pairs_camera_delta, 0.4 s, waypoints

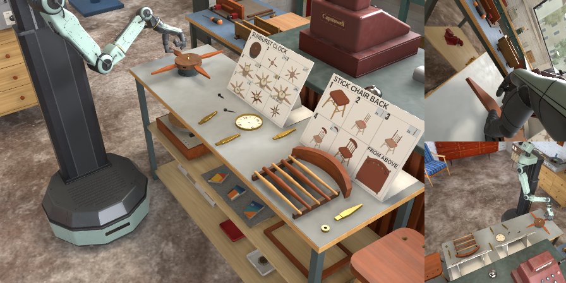R -184 -477 2390, 27 91 30, 84 -38 38, 23, tips 22 27 129, 23 86 131, 8 52 90, -13 49 80. Base. Camera 1105, -5 -80 -60

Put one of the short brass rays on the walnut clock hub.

position x=+32 y=+8 z=-79 rotation rx=-1.7 ry=-12.6 rz=-10.8 grip=-7 thumb thumb_x=+0 thumb_y=+3 thumb_z=+0 index index_x=+0 index_y=-4 index_z=+0 middle middle_x=-1 middle_y=+0 middle_z=+0 ring ring_x=+0 ring_y=-1 ring_z=+0 | base forward=+0 left=+0 turn_left=+0.0
